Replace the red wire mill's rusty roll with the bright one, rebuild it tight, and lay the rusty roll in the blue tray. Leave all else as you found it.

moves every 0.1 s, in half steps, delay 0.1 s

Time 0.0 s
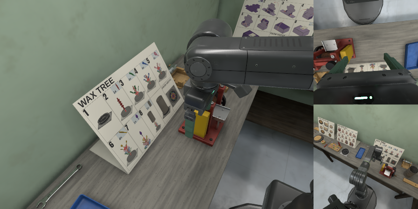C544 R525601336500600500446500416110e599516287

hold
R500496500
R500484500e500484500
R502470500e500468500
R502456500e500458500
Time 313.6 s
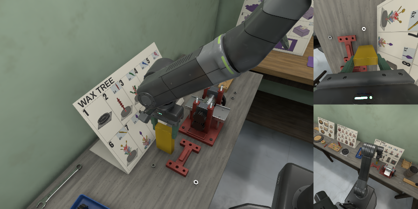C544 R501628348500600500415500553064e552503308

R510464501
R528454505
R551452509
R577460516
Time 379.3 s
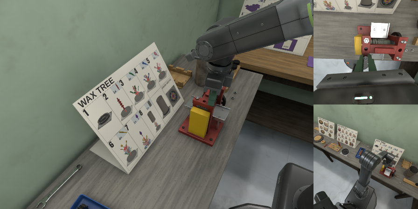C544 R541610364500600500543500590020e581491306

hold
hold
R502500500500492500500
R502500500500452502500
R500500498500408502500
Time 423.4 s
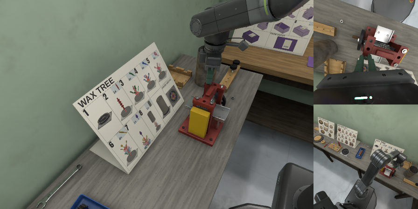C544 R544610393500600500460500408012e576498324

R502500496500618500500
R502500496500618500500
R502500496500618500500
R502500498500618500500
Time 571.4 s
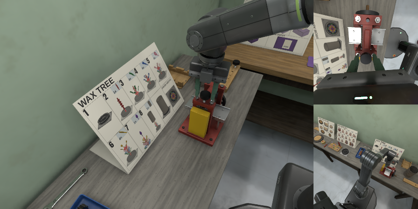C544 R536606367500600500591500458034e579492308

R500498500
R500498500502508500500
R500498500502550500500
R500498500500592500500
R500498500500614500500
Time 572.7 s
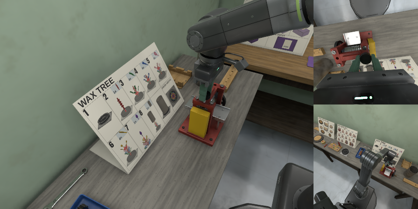C544 R536606367500600500425500434033e579492308

R500498500500618500500
R500498500500618500500
R500498500500618500500
R500498500500618500500
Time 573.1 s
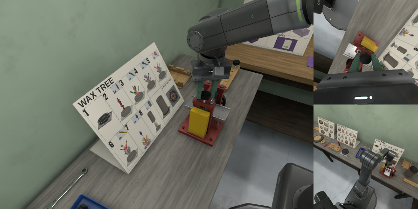C544 R536606367500600500401500515033e579492307

R500498500500616500500
R500498500500600500500
R500498500500580500500
R500498500500572500500
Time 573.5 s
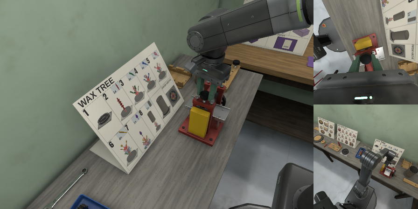C544 R536606367500600500440500580033e579492307

R500498500500568500500
R500498500500544500500
R500498500500518500500
hold
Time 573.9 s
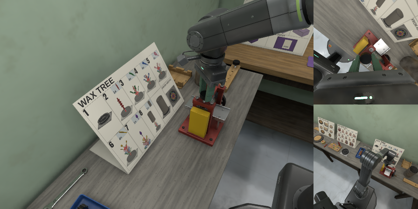C544 R536606367500600500474500596033e579492308

hold
R500498500500502500511
hold
hold
hold
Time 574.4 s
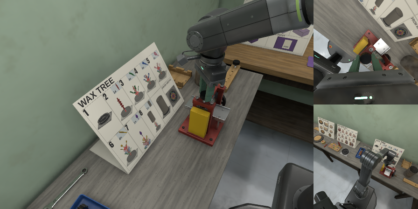C544 R536606368500600500474500597044e579492308

hold
hold
R502484498
R502468500500498500500
R511464511500486500500
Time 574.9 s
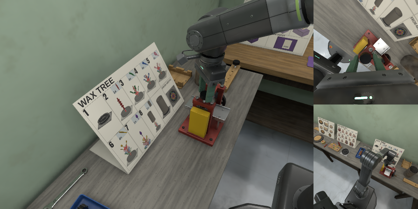C544 R536604368500600500475500597044e581491306

R519474527500470500500
R533486550500446500500
R546498570500426500500
R552508583500412500500
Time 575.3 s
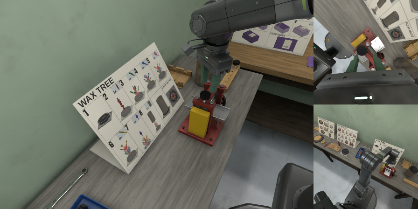C544 R541599376500600500447500585044e582492310

R555514585500406500500
R557518585500406500500
R557520585502406500500
R557524587502406500500
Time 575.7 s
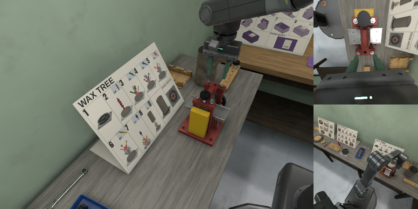C544 R553603394500600499406500533044e581496323

R555524585502406500500
R555526585502406500500
R554526583502406500500
R554528583502408498500
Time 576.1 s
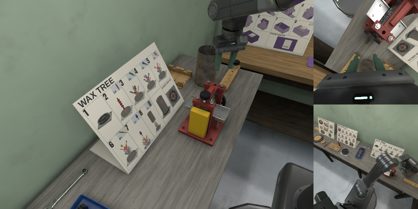C544 R564608413500600499407499464044e582503338

R554528583502408498500
R554530583500408500500
R554530583500408500500
R552532581502408500500
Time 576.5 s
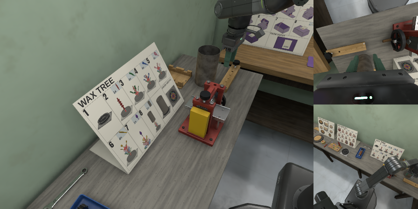C544 R576615432500600499450499413044e584513353

R552532581502408500500
R552534581502410500500
R552536581502410500500
R552538579502412500500
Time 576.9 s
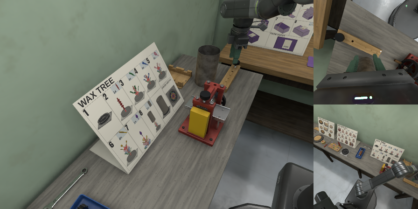C544 R586622448500600499507499400044e587523364

R550540577502414500500
R544542568502424500500
R537540556502436500500
R526532537502456500500
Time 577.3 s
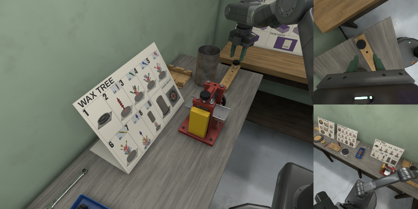C544 R597632466500600500568499427044e593544380

R515524519502476500500
R504512508502490500500
R502502500500496500500
hold
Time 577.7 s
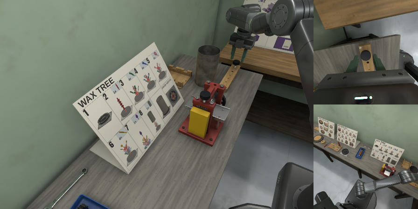C544 R600636471500600500579500439044e593549382

hold
R500498498
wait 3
R500496496
hold
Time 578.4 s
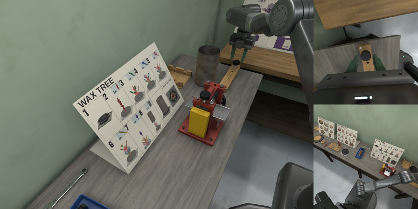C544 R600636471500600500579500439044e593549382

hold
hold
R500508498
R500518498
R500522496
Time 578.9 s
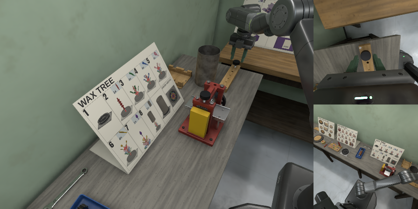C544 R600637471500600500579500439044e593549382

R502518496
R502510496
R500502498
R500498498
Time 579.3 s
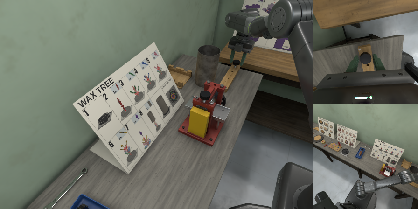C544 R600641470500600500579500439044e593550383

R500498498500500500480
hold
hold
hold
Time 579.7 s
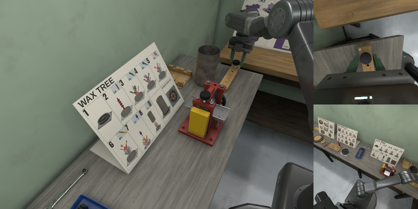C544 R600641470500600500579500439033e593551383

hold
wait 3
R500486498
R500476498
R500464496
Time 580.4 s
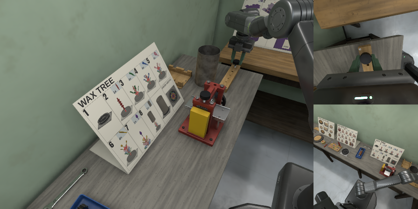C544 R600639471500600500579499439032e593550383

R500458494
R493452484502496502500
R484450471500490500500
R471446451500484500500
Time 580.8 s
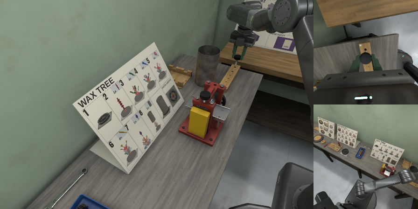C544 R598630468500600500581500442032e593542379

R461446434500478500500
R454444422500474500500
R452446416500474500500
R452450416500474500500
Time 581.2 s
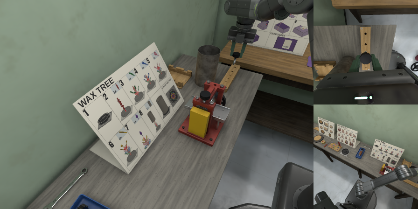C544 R590620455500600501589500455032e590529370

R449454415498472500500
R447456415498470500500
R447456415500472500500
R449456413500472500500
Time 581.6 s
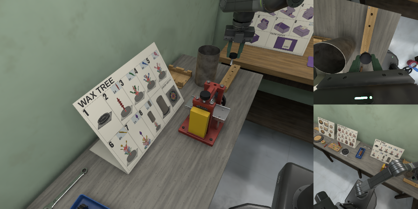C544 R577610435500600501597500477032e585511351

R449458413498472500500
R447462413498470500500
R447464413500470500500
R447464411500470502500
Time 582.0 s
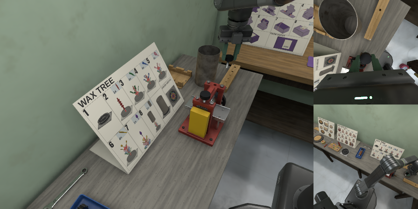C544 R566602416500600501600500499032e583501335

R447466411498470502500
R447470411498472500500
R447476415500472500500
R454484426500476500500
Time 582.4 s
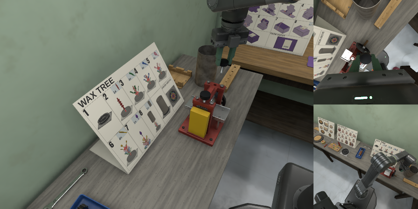C544 R555596398500600501598500521032e583494320

R465494442498480500500
R480508465498488500500
R493516484
R498512494
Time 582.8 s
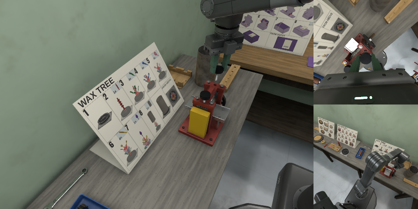C544 R550597389500600500595500530032e583493316

hold
hold
hold
R502500500
R502504500
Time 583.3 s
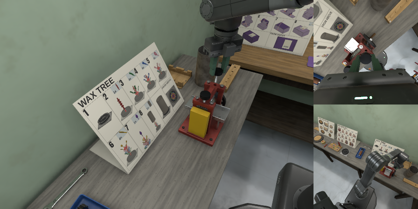C544 R550598389500600500595500530032e582493316

R502508500
R502510498
R502510498
R500510498
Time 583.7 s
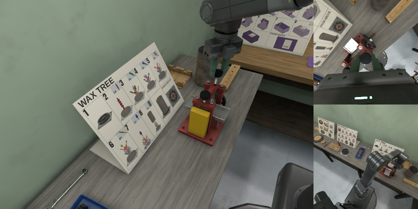C544 R550600389500600500595500530032e582494317

R500510498
R500510498
R502508498
R502508498
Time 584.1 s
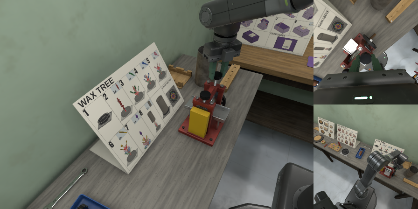C544 R550603389500600500595500530032e581494318

R502510498
R500508498
R500504498
R500500500502500502500
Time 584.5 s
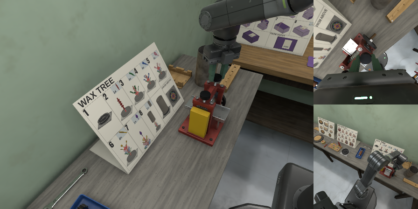C544 R550605389500600500595500530033e580494319

hold
hold
R500500500502548500500
R500500500502596500500
R502500500502616500500
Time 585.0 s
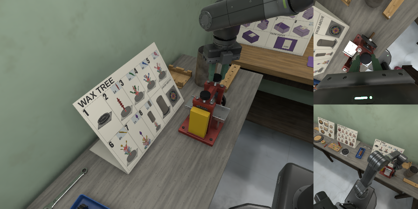C544 R550605389500600500600500496032e580494319

R502500500502618500500
R502500500502618500500
R502500500502618500500
R502500500502618500500
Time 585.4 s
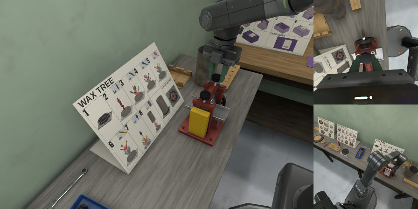C544 R550605389500600500561500421032e581494319

R502500500500618498500
R502500498500616498500
R502500498500616498500
R502500498500618498500
